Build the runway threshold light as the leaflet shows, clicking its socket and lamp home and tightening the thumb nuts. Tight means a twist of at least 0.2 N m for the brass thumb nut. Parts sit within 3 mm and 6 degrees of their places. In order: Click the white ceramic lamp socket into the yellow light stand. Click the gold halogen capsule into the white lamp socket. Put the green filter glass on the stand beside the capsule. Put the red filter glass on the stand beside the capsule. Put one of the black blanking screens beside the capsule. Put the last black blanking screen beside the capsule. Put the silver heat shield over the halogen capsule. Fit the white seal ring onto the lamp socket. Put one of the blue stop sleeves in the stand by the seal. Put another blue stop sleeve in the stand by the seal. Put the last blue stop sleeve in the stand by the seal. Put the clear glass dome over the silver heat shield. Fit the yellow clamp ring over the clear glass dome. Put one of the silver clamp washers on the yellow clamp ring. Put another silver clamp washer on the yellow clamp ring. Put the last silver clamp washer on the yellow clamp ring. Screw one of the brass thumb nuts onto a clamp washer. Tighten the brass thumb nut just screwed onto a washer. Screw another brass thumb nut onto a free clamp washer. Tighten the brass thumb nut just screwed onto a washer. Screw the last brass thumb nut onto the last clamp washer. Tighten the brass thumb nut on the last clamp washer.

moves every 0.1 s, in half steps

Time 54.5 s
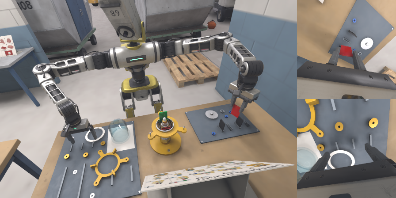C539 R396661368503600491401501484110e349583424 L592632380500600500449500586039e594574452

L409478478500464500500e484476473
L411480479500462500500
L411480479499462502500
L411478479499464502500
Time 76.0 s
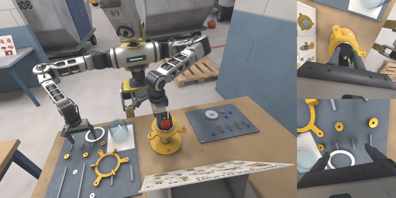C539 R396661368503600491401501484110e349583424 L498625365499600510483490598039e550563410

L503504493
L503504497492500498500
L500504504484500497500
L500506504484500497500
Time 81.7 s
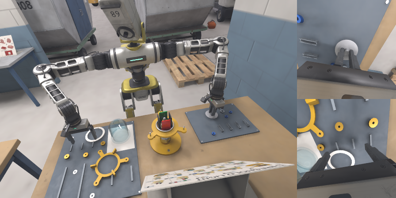C539 R396661368503600491401501484110e349584424 L580667408500600500483500599016e599587473

L479458488
L460444477
L443436467
L431438464
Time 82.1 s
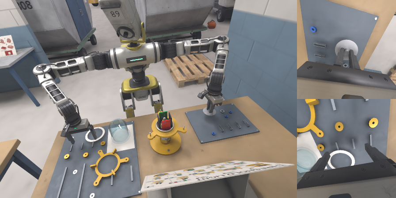C539 R396661368503600491401501484110e349584424 L572655403500600500483500599016e599584468

L425440461
L426440459
L428438460500498500500
L428438460
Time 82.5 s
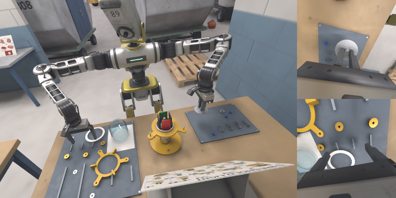C539 R396661368503600491401501484110e349584424 L556642395500600500483500598016e595577454

L428440460
L428440460
L428438460
L428438460
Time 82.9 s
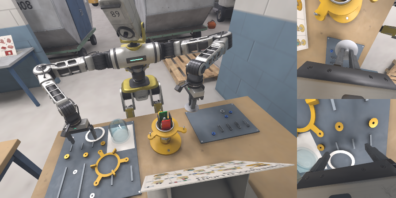C539 R396661368503600491401501484110e349584424 L540628386500600500482500598016e587569440

L426442459
L423446458500498500500e445462444
L419458456e436466442
L415472454e432478442
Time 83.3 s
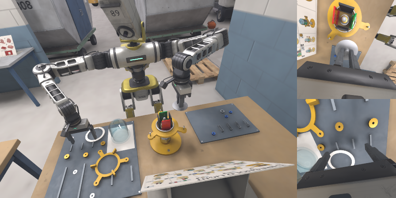C539 R396661368503600491401501483110e349583424 L523617377501600500481500598016e574561427

L419488456e431486448
L428496460
L449504472
L470512484
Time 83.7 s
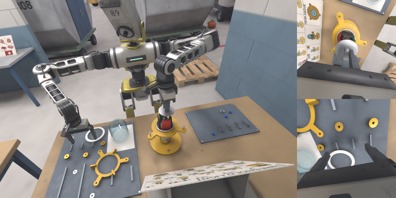C539 R396661368503600491401501484110e349583424 L507615369501600500482500598016e560560417

L490510493499498502500
hold
hold
hold
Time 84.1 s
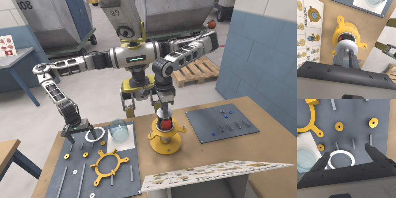C539 R396661368503600491401501484110e349583424 L506617368500600500481500598016e559561416

L498512499
L498524499
L500526500
L500522500
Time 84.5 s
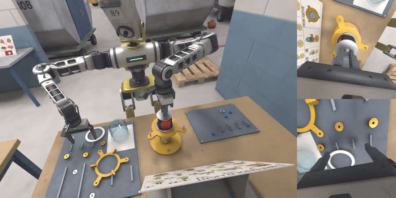C539 R396661368503600491401501484110e349583424 L506621368500600500481500598016e560562415

L500512500
L500504500
hold
hold
R515506516 L500502500500500500510
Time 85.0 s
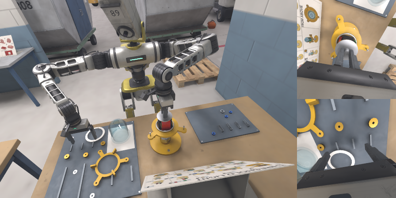C539 R396661368503600491401501484110e349583424 L506622368500600500481500598016e560563415

R531512534501500503500 L500502500500500500509
R536516541
R535518538e503512493
R522526523e503516493
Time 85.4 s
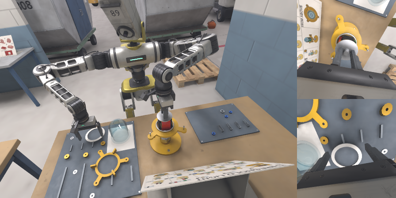C539 R403664376501600492401500484110e350584423 L506622368500600500481500598025e560563415

R507532508
R499522506500500500500
R497510512
R498502508
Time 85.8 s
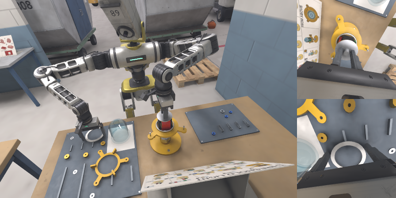C539 R404669378501600492401500484110e350586423 L506622368500600500481500598025e560563415

hold
hold
R500500500500500500460
R500498500500500500460
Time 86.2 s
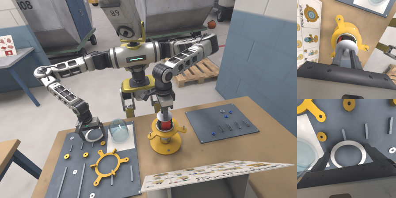C539 R404669378501600492401500484108e350586423 L506622368500600500481500598025e560563415

R500500500500500500490
R500500500500500500490
R500500500500500500490
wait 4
R500488500 L500478500
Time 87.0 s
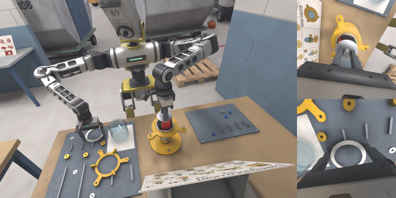C539 R403669378501600492401500484108e350586423 L506622368500600500481500598025e560563415

R502472501 L505458503
R509446500 L529460513
R519424498502500501500 L559480525
R529408494502502501500 L578508532500502500500
